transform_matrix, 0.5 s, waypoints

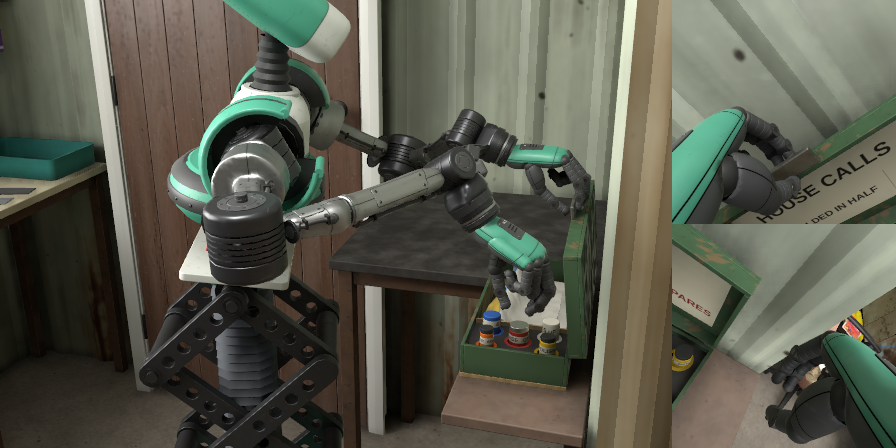R 425 -343 968, 0 0 -100, 93 -38 0, 22, tips 15 29 124, 24 65 126, 7 65 126, -10 40 66, -21 39 59. L 563 -88 1028, 48 -17 -86, -81 29 -51, 12, tips 15 -34 124, 24 -60 125, 7 -61 126, -9 -39 64, -21 -38 58. Base. Camera 188 -1410 1487, -2 94 -34, 100 1 -3
right matrix: 0.377 0.926 -0.001 0.425 0.926 -0.377 0.004 -0.343 0.003 -0.002 -1.000 0.968; gripper: 0.022; thumb: 0.015 0.029 0.124; index: 0.024 0.065 0.126; middle: 0.007 0.065 0.126; ring: -0.010 0.040 0.066; little: -0.021 0.039 0.059
left matrix: -0.335 -0.812 0.477 0.563 -0.942 0.290 -0.166 -0.088 -0.004 -0.506 -0.863 1.028; gripper: 0.012; thumb: 0.015 -0.034 0.124; index: 0.024 -0.060 0.125; middle: 0.007 -0.061 0.126; ring: -0.009 -0.039 0.064; little: -0.021 -0.038 0.058
base: 0.000 0.000 0.000

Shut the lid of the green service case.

right matrix: 0.363 0.932 0.000 0.425 0.932 -0.363 -0.002 -0.343 -0.002 0.001 -1.000 0.968; index: 0.024 0.066 0.126; ring: -0.010 0.040 0.065
left matrix: -0.336 -0.816 0.470 0.549 -0.942 0.292 -0.166 -0.084 -0.002 -0.499 -0.867 1.026; gripper: 0.011; index: 0.024 -0.060 0.126; ring: -0.009 -0.040 0.066; little: -0.021 -0.038 0.059
